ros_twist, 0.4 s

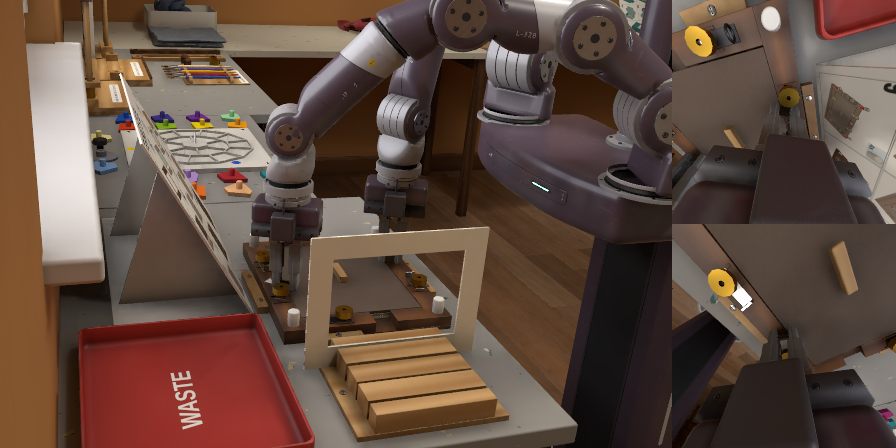R 348 -21 40, 0 0 -100, 91 -41 0, 15. L 537 44 40, -1 0 -100, 91 -41 -1, 15. Base. Camera 804 1054 549, -30 -88 -37, -95 29 6

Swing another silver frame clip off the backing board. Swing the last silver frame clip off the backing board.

right_twist: {linear: {x: -0.020, y: 0.006, z: -0.004}, angular: {x: -0.01, y: -0.01, z: 0.70}}
right_gripper: {position: 0.000}
left_twist: {linear: {x: 0.023, y: -0.005, z: -0.003}, angular: {x: 0.00, y: -0.01, z: 0.72}}
left_gripper: {position: 0.000}
cmd_vel: {linear: {x: 0.000, y: 0.000}, angular: {z: 0.000}}
